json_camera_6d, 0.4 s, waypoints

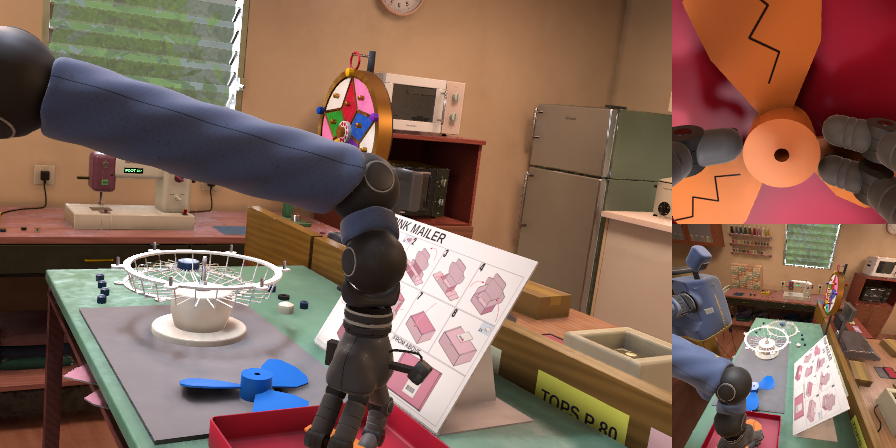R 20 304 932, -10 98 16, -46 10 -88, 52, tips 0 -40 162, 15 35 162, -15 36 163. Base. Camera 1333, 10 -98 -16
{"arm": {"position": [0.020, 0.304, 0.932], "rotation": [0.880, 0.164, -0.445, -0.463, 0.096, -0.881], "gripper": 0.052, "thumb": [0.000, -0.040, 0.162], "index": [0.015, 0.035, 0.162], "middle": [-0.015, 0.036, 0.163]}, "base": [0.000, 0.000, 0.000]}

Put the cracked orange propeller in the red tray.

{"arm": {"position": [0.020, 0.302, 0.932], "rotation": [0.880, 0.164, -0.445, -0.463, 0.096, -0.881], "gripper": 0.052, "thumb": [0.000, -0.038, 0.162], "index": [0.015, 0.037, 0.163], "middle": [-0.015, 0.037, 0.163]}, "base": [0.000, 0.000, 0.000]}
